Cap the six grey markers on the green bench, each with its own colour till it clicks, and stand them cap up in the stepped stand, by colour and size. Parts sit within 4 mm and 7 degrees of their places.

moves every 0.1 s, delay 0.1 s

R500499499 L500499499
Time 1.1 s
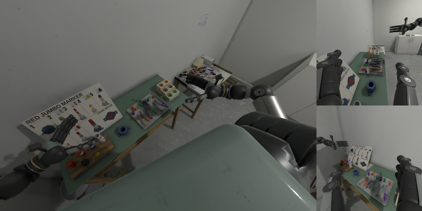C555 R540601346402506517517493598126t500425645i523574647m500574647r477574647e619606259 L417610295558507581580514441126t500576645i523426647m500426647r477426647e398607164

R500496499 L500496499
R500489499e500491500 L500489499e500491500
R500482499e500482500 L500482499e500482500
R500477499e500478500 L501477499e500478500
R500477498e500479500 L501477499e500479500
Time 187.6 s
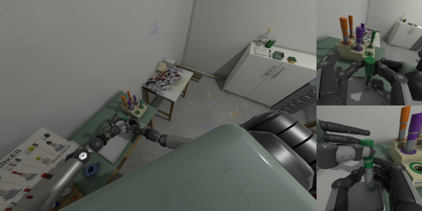C555 R444684335415524546550511586015t500483644i523515646m500515646r477515646e570634279 L440671339543535583590489458018t500520645i523423645m500484646r477423646e391619209

L501513496498500501500t500480491m500529485
L500513496t500477490m500532482
Lt500475488m500536479
Lt500472486m500539476
hold
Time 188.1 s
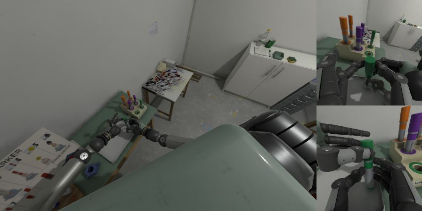C555 R443685336415524546550511586015t500483644i523516646m500515646r477515646e570634279 L439672339543534584590490458017t500519644i523422645m500485646r477422645e391620210

L501511496
L501507496
L500502497e495496501
L500499498
L500497499
hold
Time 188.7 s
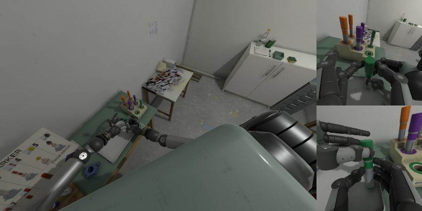C555 R443684335415524546550511586015t500483644i523515646m500515646r477515646e570634279 L439671339543536583590489458017t500519644i523422645m500484646r477422645e390619210

Lt500475488i500501500m500537478
Lt500480492i500503501m500529485r500502501
Lt500486495i500504501m500521491r500503502
Lt500488496i500501501m500519493r500502501
Lt500495498i500499500m500508497r500499500
Lt500500499i500498499m500501500r500498499
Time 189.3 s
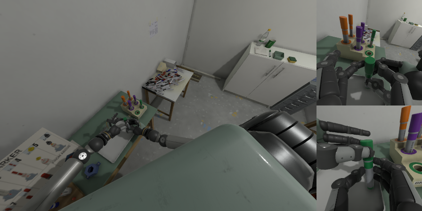C555 R444684335415524546550511586015t500483644i523515646m500515646r477515646e571634278 L440671338543536583590489458018t500519644i523424646m500484646r477425646e390618209

Lm500500499
Lt500500499m500500499
Lt500501500m500500499
L500499500t500502500m500499500
Lt500504500m500497500
hold
Lt500502500i500495498m500497500r500495498
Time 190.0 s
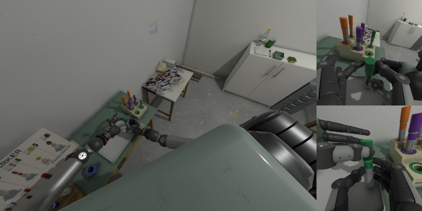C555 R444684335415524546550511586015t500483644i523515646m500515646r477515646e571634278 L439671339543536583590489458025t500523644i523423645m500480646r477422645e390618210

Li500488494m500498500r500486492
Li500482490m500498500r500481489
Lt500500501i500484490r500483489
Li500486490r500488491
Li500491493r500494495
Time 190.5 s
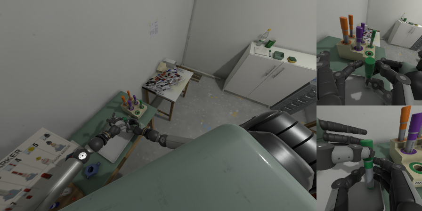C555 R444684335415524546550511586015t500483644i523515646m500515646r477515646e570634278 L439671339543536583590489458030t500525644i523405635m500477646r477402634e390618210

R502500500 L501498498t500502500m500498500
R502492503e504498506 L497492493t500506500m500494500r500496496
R503481508501501500500e507497508 L493484486t500507500i500499499m500493500
R508473519504502502500e510495509 L489473482t500506500i500499499r500498498
R515471529505503502500e512494511 L486463481r500496496
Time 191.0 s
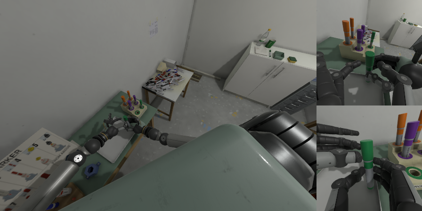C555 R445679338415523547550510586015t500483644i523515646m500515646r477515646e573633280 L437666334543536583590489458040t500530645i523398630m500472646r477400632e387616206

R520474537506504502500e512493514 L481464477r500496496
R522480540506504503500 L475473474
R522488540506504503500 L473491473
R521496537506504502500 L474507475
R515505524505503502500 L483516484
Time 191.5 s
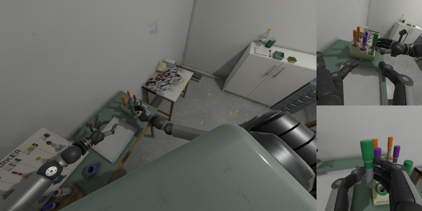C555 R455669359418514555556503583015t500483644i523515646m500515646r477515646e578630286 L425654322543536583590489458044t500532645i523398629m500470646r477400632e376602193

R509511513504502501500 L492518492
R503509503 L499511497
L501504499
hold
hold
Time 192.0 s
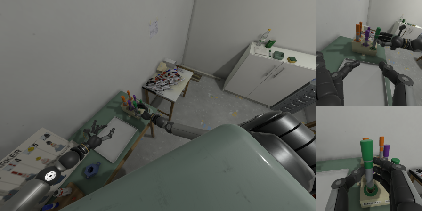C555 R459672364419511558558500582015t500483644i523515646m500515646r477515646e577630287 L421660319543536583590489458044t500532645i523398629m500470646r477401632e377601190

hold
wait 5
R501501500
R501502501
R500505500
R500507500
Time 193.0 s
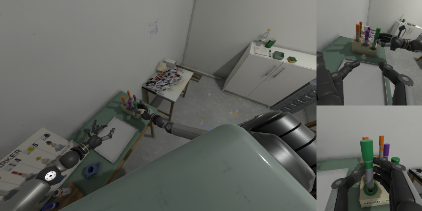C555 R458673364419511558558500581015t500483644i523515646m500515646r477515646e576630287 L421660319543536583590489458044t500532645i523398629m500470646r477401632e377601191

R501508499
R501507499
R501505499
hold
hold
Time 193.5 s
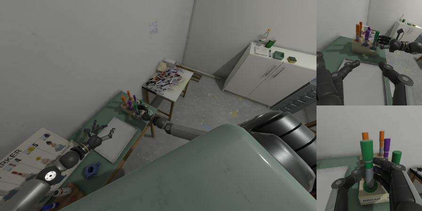C555 R458677364419511558558500581015t500483644i523515646m500515646r477515646e574631287 L421660319543536583590489458044t500532645i523398629m500470646r477401632e377601191

hold
R501503499
R501508499
R501510500
R501509500 L501499500
R501507499
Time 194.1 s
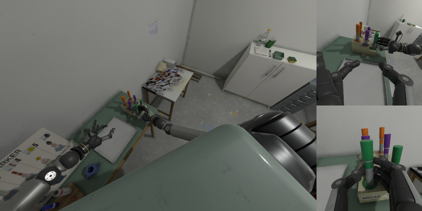C555 R458681364419511558558500581015t500483644i523515646m500515646r477515646e572632287 L421660319543536583590489458044t500532645i523398629m500470646r477401632e377601191

R501504499
hold
hold
R501499500
Rt500525488i500484493r500484493
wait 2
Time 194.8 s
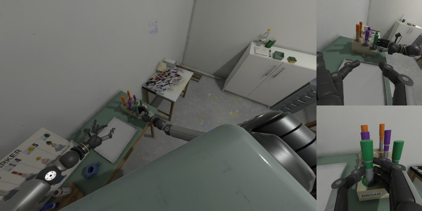C555 R458683364419511558558500581015t500483644i523515646m500515646r477515646e571632287 L421659319543536583590489458044t500532645i523398629m500470646r477401632e377601191

Rt500513495i500492497m500492497r500492497
Rt500501500i500500501m500500501r500500501
Rt500499500i500501500m500501500r500501500
Ri500501500
Rt500500499i500501499m500501499r500501499
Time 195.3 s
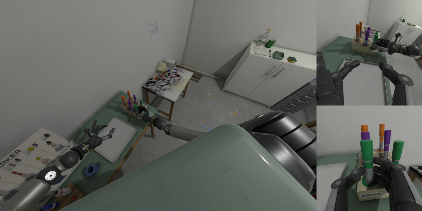C555 R458683364419511558558500581018t500480645i523517647m500517647r477516647e571632287 L421659319543536583590489458044t500532645i523398629m500470646r477401632e377601191

Rr500501500
Rt500497500i500504500m500504500r500505500
Rt500496500r500504500
Rr500503500
Rt500498500i500502500m500502500r500503500
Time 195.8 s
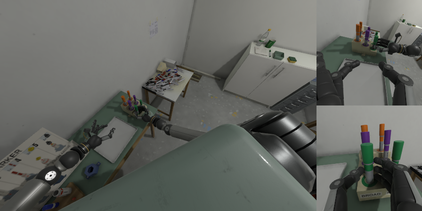C555 R458683364419511558558500581024t500478644i523520647m500520646r477520647e571632287 L421659319543536583590489458044t500532645i523398629m500470646r477401632e377601191

Ri500502500r500502500
Rm500501500
Rm500501500
hold
hold
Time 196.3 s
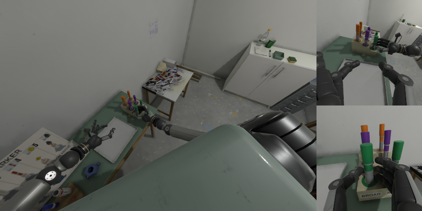C555 R458683364419511558558500581028t500476644i523522647m500522647r477522647e571632287 L421659319543536583590489458044t500532645i523398629m500470646r477401632e377601191

hold
hold
hold
hold
R509493494t500497500i500503500m500503500r500503500
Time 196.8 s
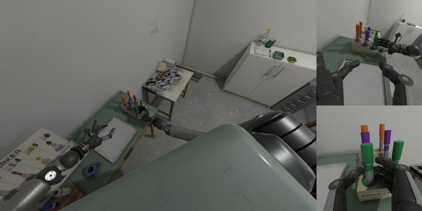C555 R458683364419511558558500581028t500476644i523522647m500522647r477522647e571632287 L421659319543536583590489458044t500532645i523398629m500470646r477401632e377601191

R516487488499500499500t500493500i500507500m500507500r500507500e524494497
R519485487496500495500t500492500i500508500m500508500r500508500e531490500
R517482489493500491500e532487503
R514480490490500487500i500503500e532485507
R512477490489500485500e528483512
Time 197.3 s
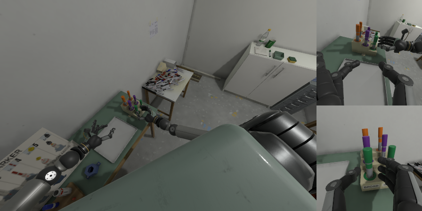C555 R465677359420520557558500581042t500470645i523530647m500529647r477529647e584628286 L421660319543536583590489458044t500532645i523398629m500470646r477401632e377601191

R513474490489500484500
R514473490490500485500
R513476491493500489500
R510480493496500493500
R505489497498500497500
